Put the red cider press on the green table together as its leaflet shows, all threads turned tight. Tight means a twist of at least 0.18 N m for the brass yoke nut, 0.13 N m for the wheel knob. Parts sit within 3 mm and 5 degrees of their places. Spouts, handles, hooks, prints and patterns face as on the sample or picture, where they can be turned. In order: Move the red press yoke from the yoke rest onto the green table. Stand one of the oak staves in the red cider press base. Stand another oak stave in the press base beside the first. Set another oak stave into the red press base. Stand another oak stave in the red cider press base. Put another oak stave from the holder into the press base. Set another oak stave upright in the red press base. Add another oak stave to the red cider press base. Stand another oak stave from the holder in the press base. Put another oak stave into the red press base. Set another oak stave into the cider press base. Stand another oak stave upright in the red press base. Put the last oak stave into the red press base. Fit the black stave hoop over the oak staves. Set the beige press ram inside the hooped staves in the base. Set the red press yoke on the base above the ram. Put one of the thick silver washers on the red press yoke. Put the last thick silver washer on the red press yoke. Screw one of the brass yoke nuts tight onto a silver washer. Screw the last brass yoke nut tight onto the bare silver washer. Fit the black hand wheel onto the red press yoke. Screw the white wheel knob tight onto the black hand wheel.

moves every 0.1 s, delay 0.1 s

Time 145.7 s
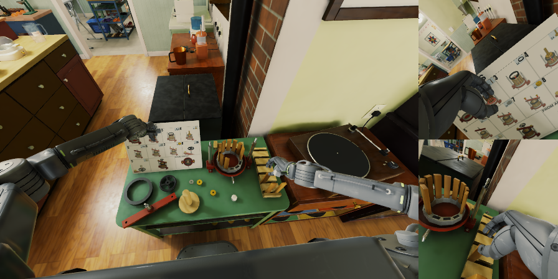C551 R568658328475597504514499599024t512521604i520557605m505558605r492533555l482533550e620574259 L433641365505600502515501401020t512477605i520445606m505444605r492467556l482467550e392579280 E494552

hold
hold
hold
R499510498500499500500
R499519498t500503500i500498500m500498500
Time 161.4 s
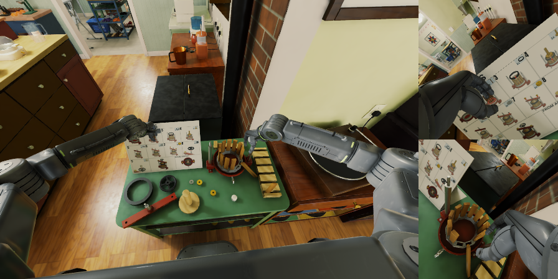C551 R543641348493598481477517596018t513516605i513558605m506536563r492534555l482533550e606578284 L433641365505600502515501401020t512477605i520445606m505444605r492467556l482467550e392579280 E494552

R504520496504515499500t500501500i500499500r500500501
R502520497504515499500r500500501
R502520497505515499500t500505500i500498500r500500499l501500499
R501521497505515499500t500502500i500501500r500500499l501500500
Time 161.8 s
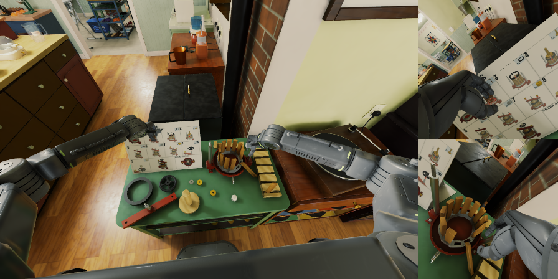C551 R545647347491599486494513599015t513519604i513556605m506536562r492534556l482533550e606582281 L433641365505600502515501401020t512477605i520445606m505444605r492467556l482467550e392579280 E494552

R500521498505515498500t500503500i500498500
R500521498504515498500i500502500r500500501e489515502
R500520498504515498500
R500520498504515498500
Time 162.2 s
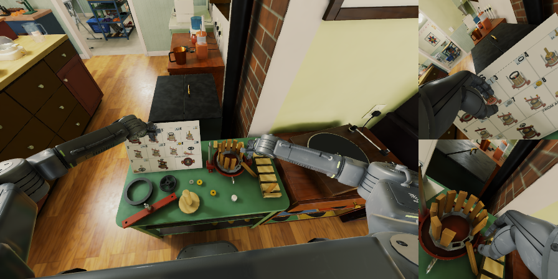C551 R545654347491599493512508599011t513522604i513555605m506536562r492534555l482533550e603587281 L433641365505600502515501401020t512477605i520445606m505444605r492467556l482467550e392579280 E494552

R500520498504516498500
R499521498504516498500
R499521498504515497500
R499520498503515497500
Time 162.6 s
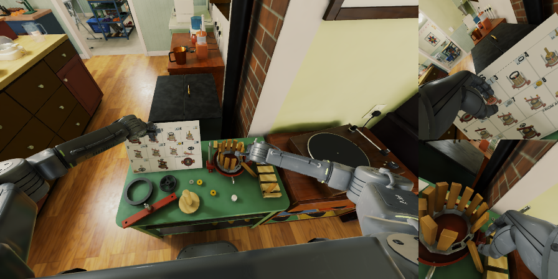C551 R545660347492600498527504596011t513523604i513556605m506536562r492534556l482533550e599593281 L433641365505600502515501401020t512477605i520445606m505444605r492467556l482467550e392579280 E494552

R499519499503514497500
R499517499503513498500
R500512499502509498500
hold
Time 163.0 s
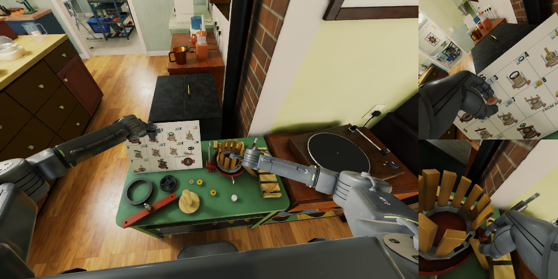C551 R545668347495600503544499590011t513523604i513556605m506536562r492534556l482533550e594599281 L433641365505600502515501401020t512477605i520445606m505444605r492467556l482467550e392579280 E494552

hold
hold
hold
R500509498501501500500
R500517497502501499500t500503500i500499500
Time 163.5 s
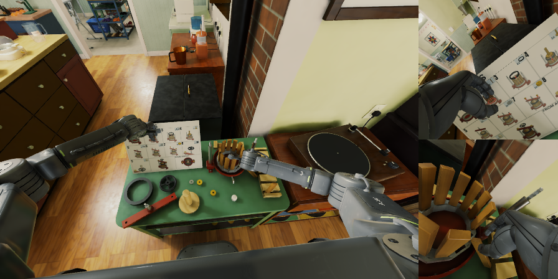C551 R545670347497600504548498588011t513523604i513556605m506536562r492534556l482533550e592600281 L433641365505600502515501401020t512477605i520445606m505444605r492467556l482467550e392579280 E494552

R501521497502501499500t500505500i500497500
R500518498
R500512498t500505500i500497500
Rt499504500i500497500
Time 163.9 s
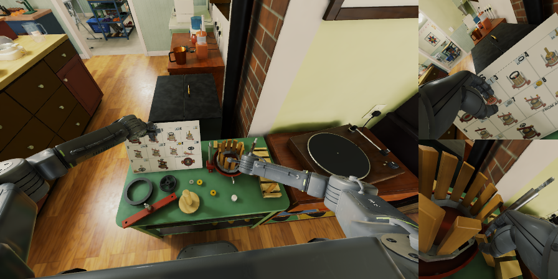C551 R545675347497600506549496587006t513526605i513554605m506536562r492534556l482533550e590603280 L433641365505600502515501401020t512477605i520445606m505444605r492467556l482467550e392579280 E494552

Rt499504500i500497500
Rt500504500i500496500
Rt500505500i500496500
Rt500501500i500499500
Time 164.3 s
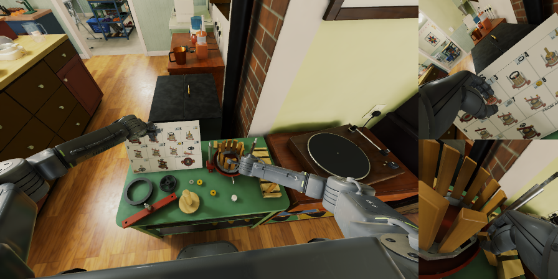C551 R545677347497600506549496587001t512530605i513551605m506536562r492534556l482533550e589603280 L433641365505600502515501401020t512477605i520445606m505444605r492467556l482467550e392579280 E494552

R501495499t501506498i501495498r500500499l500500499e501496503
R502486498t501509496i501492497m500500497r500500497l500500498e506492503
R505479497t501507497i501494498
R508476495t500506498l500500498
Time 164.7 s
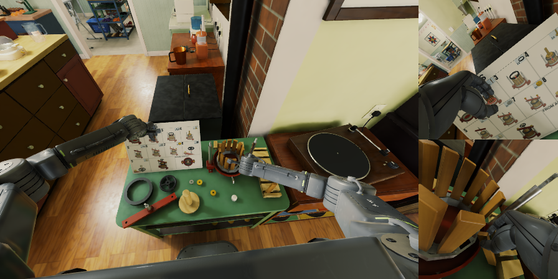C551 R546676347497600506549496587000t513532605i513550605m506537561r492534555l482533549e590603280 L433641365505600502515501401020t512477605i520445606m505444605r492467556l482467550e393579280 E494552

R510476494t500504499i501496499m500500497r500500498l500500498
R514477493
R516479491t500504499i500497499m500500499r500501498l500501499
R519482490t500503499r500501500
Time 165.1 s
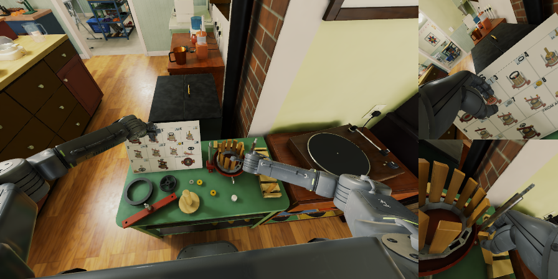C551 R549668345498600506549496587000t512532604i514550605m506537557r492534552l482533547e596599279 L433641365505600502515501401020t512477605i520445606m505444605r492467556l482467550e392579280 E494552

R520486489m500500501l500500501
R521489488m500500501
R518491490i500498500m500500502r500500501
R512494493
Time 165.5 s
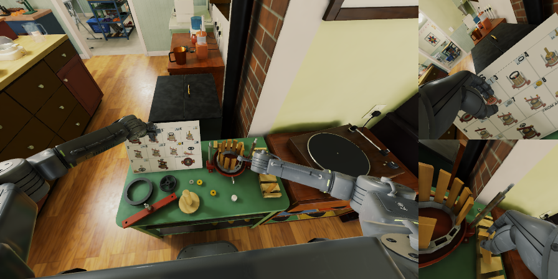C551 R555663342497600506549496587000t512531604i513550605m506537558r492535552l482533547e602594275 L433641365505600502515501401020t512477605i520445606m505444605r492467556l482467550e392579280 E494552

hold
Rt500502500
hold
Rl501500501
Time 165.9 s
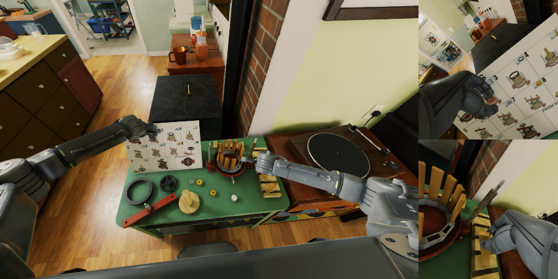C551 R558662340497600506549496587000t512531604i513551606m506537559r492534553l482533547e605593274 L433641365505600502515501401020t512477605i520445606m505444605r492467556l482467550e392579280 E494552

R498500500r500500501
R490501504
R481503509
R476508512e478513516
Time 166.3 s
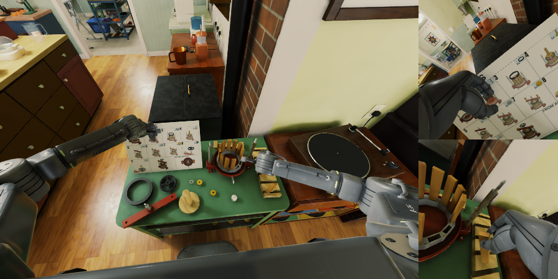C551 R557662341497600506549496587000t512531605i513551606m506537560r492534553l483533548e604593274 L433641365505600502515501401020t512477605i520445606m505444605r492467556l482467550e392579280 E494552

R477513512e477513515
R484520508e480513510
R492522503e485512504
R502518498e494507499
